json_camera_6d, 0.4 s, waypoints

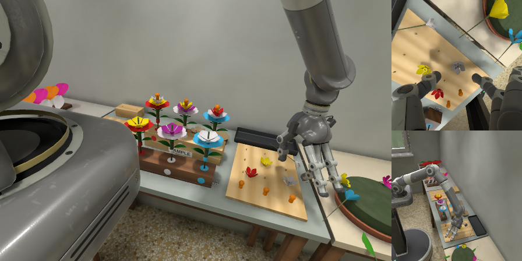R 310 107 593, -7 89 46, 32 46 -83, 71, tips 0 -48 176, 30 122 159, 0 46 178, -30 125 157. Base. Camera 451, 8 -87 -49
{"arm": {"position": [0.310, 0.107, 0.593], "rotation": [0.945, -0.089, 0.313, 0.318, 0.455, -0.831], "gripper": 0.071, "thumb": [0.000, -0.048, 0.176], "index": [0.030, 0.122, 0.159], "middle": [0.000, 0.046, 0.178], "ring": [-0.030, 0.125, 0.157]}, "base": [0.000, 0.000, 0.000]}

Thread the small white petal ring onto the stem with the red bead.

{"arm": {"position": [0.309, 0.119, 0.596], "rotation": [0.945, -0.089, 0.313, 0.318, 0.456, -0.831], "gripper": 0.062, "thumb": [0.000, -0.043, 0.176], "index": [0.030, 0.124, 0.157], "middle": [0.000, 0.041, 0.178], "ring": [-0.030, 0.124, 0.158]}, "base": [0.000, 0.000, 0.000]}
